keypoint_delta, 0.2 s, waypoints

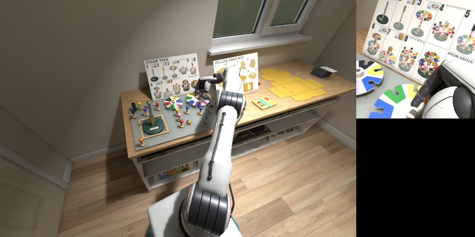R 152 625 837, -36 91 -22, -53 0 85, 9, tips 22 45 177, 22 90 178, 9 61 105, -14 57 94, -30 55 85. Camera 688, 0 72 69, 100 0 0

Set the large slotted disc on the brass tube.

R499494499496501509506501493t501511496i502488496m500500496r500501496l500501497
